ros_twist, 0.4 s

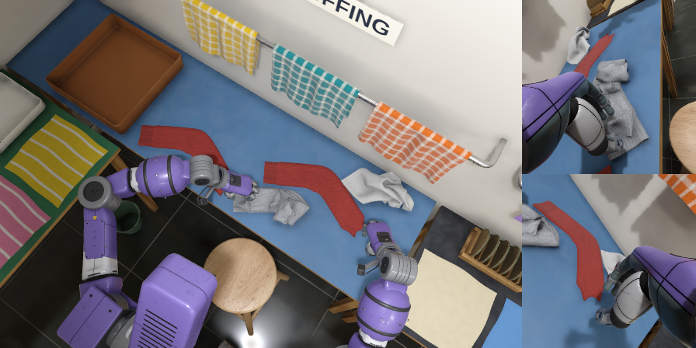R 671 -280 918, 0 0 -100, 82 58 0, 30, tips 15 24 124, 21 69 125, 4 69 126, -13 70 122. L 592 119 835, -1 0 -100, -57 82 0, 36, tips 15 -21 124, 21 -72 126, 4 -72 125, -13 -73 122. Base. Camera 283 -156 2126, 30 19 -93, 57 -82 1

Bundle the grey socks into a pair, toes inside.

right_twist: {linear: {x: 0.000, y: 0.000, z: 0.000}, angular: {x: 0.00, y: 0.00, z: 0.00}}
right_gripper: {position: 0.030}
right_thumb: {thumb_x: 0.000, thumb_y: 0.000, thumb_z: 0.000}
right_index: {index_x: 0.000, index_y: 0.000, index_z: 0.000}
right_middle: {middle_x: 0.000, middle_y: 0.000, middle_z: 0.000}
right_ring: {ring_x: 0.000, ring_y: 0.000, ring_z: 0.000}
left_twist: {linear: {x: -0.001, y: -0.012, z: -0.065}, angular: {x: 0.01, y: 0.00, z: 0.06}}
left_gripper: {position: 0.036}
left_thumb: {thumb_x: 0.000, thumb_y: 0.000, thumb_z: 0.000}
left_index: {index_x: 0.000, index_y: 0.000, index_z: 0.000}
left_middle: {middle_x: 0.000, middle_y: 0.000, middle_z: 0.000}
left_ring: {ring_x: 0.000, ring_y: 0.000, ring_z: 0.000}
cmd_vel: {linear: {x: 0.000, y: 0.000}, angular: {z: 0.000}}
